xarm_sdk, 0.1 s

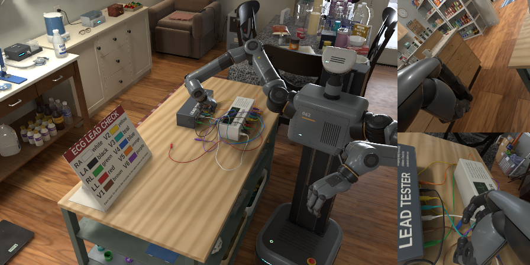R 93 -614 117, -3 -21 -98, -90 42 -6, 11, tips 17 27 108, 26 66 109, 6 44 75, -13 40 67. L 613 143 292, 17 -10 -98, -84 51 -20, 0, tips 15 -42 121, 24 -52 125, 6 -51 125, -13 -51 121. Base. Camera 1466 296 1129, -67 -47 -57, -57 82 0
right.set_servo_cartesian([93.4, -614.1, 117.0, -176.2, -11.9, -116.0])
right.set_gripper_position(99)
right.move_thumb(17.4, 27.2, 107.5)
right.move_index(25.7, 66.0, 108.7)
right.move_middle(5.6, 43.9, 74.6)
right.move_ring(-13.1, 40.1, 66.7)
left.set_servo_cartesian([612.6, 142.7, 292.2, -168.7, -0.1, -121.2])
left.set_gripper_position(0)
left.move_thumb(15.2, -41.9, 121.2)
left.move_index(23.9, -51.5, 125.2)
left.move_middle(5.6, -51.4, 124.9)
left.move_ring(-12.9, -51.2, 121.2)
base.move(0.0, 0.0, 0.0)

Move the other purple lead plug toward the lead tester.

right.set_servo_cartesian([92.1, -614.1, 116.8, -176.1, -11.9, -115.9])
right.set_gripper_position(98)
right.move_thumb(17.4, 27.3, 107.5)
right.move_index(25.4, 66.0, 108.7)
right.move_middle(5.6, 43.9, 74.5)
right.move_ring(-13.2, 40.3, 66.5)
left.set_servo_cartesian([613.2, 141.6, 292.1, -168.7, 0.0, -121.2])
left.move_thumb(15.4, -41.8, 121.6)
left.move_index(23.8, -50.2, 124.7)
left.move_middle(5.6, -50.1, 124.1)
left.move_ring(-12.6, -51.0, 121.2)
base.move(0.0, 0.0, 4.4)
